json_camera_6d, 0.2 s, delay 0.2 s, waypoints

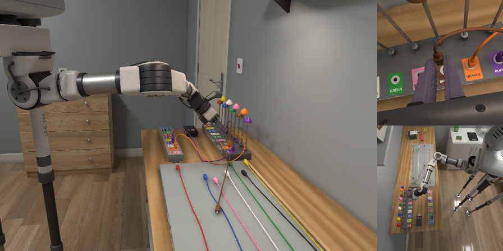R 149 15 1213, 67 66 33, 19 27 -94, 11. Base. Camera 442, 3 -96 -28
{"arm": {"position": [0.149, 0.015, 1.213], "rotation": [0.716, -0.695, -0.061, 0.186, 0.274, -0.943], "gripper": 0.011}, "base": [0.000, 0.000, 0.000]}

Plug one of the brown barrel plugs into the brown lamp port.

{"arm": {"position": [0.147, 0.037, 1.219], "rotation": [0.717, -0.694, -0.063, 0.189, 0.280, -0.941], "gripper": 0.000}, "base": [0.000, 0.000, 0.000]}
